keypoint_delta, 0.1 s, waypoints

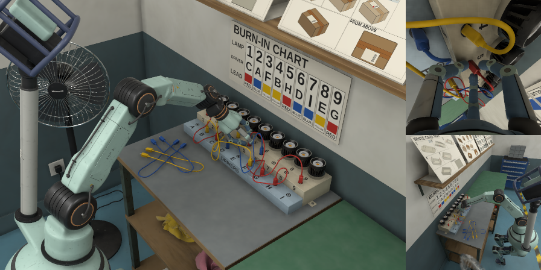R 172 1066 1492, 65 76 1, 76 -65 -3, 21, tips 0 -18 146, 16 10 147, -16 10 147. Base. Camera 1161, 0 57 82, 100 0 0

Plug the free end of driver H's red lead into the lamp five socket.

R497490501501499501495506498t500499500i500499500m501499500 B499500500
